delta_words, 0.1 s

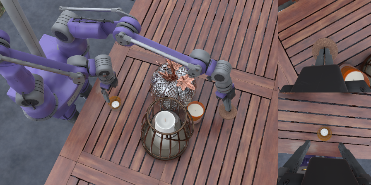R -192 1240 598, 0 100 0, -36 0 -93, 80. L 343 1271 521, 28 92 -28, -71 0 -71, 3. Camera 1410, -5 90 43, 100 5 0

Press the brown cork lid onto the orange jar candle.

R right 0 L left 10 up 7 cw 9 close 3
